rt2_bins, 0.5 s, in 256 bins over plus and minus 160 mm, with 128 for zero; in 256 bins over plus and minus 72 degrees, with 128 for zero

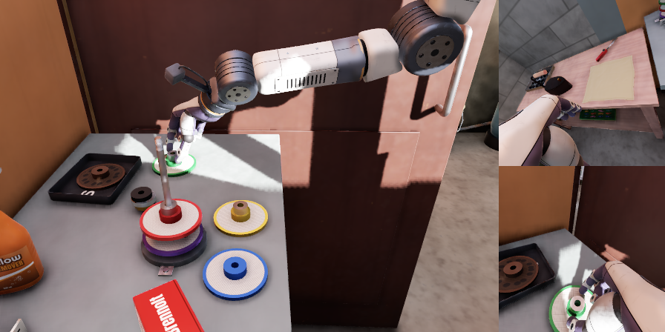R 438 -601 33, 43 -3 -90, -7 -100 0, 23, tips 15 20 124, 15 73 125, 6 44 74, -10 40 66, -21 39 59. L 466 208 216, 0 0 -100, -100 0 0, 96, tips 15 12 123, 21 -106 124, 4 -106 125, -13 -107 122, -28 -104 102. Base. Camera 663 61 410, -45 -73 -52, -85 53 -1

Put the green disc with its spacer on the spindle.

0 128 128 122 128 128 128 220 128 137 127 128 121 127 128 128 129 128 128 128 128 128 128 128 128 128 128 128 128 0 128 128 128 128 128 128 128 128 128 128 128 128 128 128 128 128 128 128
